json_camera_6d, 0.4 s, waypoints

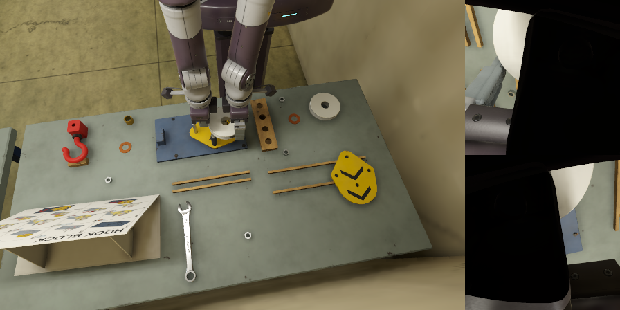R -90 -102 800, 0 39 92, 2 92 -39, 0. L 20 -104 802, 2 39 92, -3 -92 39, 94. Base. Camera 816, 0 -40 -92
{"right": {"position": [-0.090, -0.102, 0.800], "rotation": [1.000, -0.019, 0.012, 0.022, 0.921, -0.388], "gripper": 0.000}, "left": {"position": [0.020, -0.104, 0.802], "rotation": [-0.999, 0.038, 0.009, -0.031, -0.918, 0.395], "gripper": 0.094}, "base": [0.000, 0.000, 0.000]}

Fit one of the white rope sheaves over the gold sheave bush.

{"right": {"position": [-0.084, -0.099, 0.798], "rotation": [1.000, -0.022, 0.004, 0.021, 0.919, -0.394], "gripper": 0.000}, "left": {"position": [0.012, -0.102, 0.799], "rotation": [-1.000, 0.020, -0.005, -0.020, -0.915, 0.403], "gripper": 0.094}, "base": [-0.006, 0.000, 0.000]}
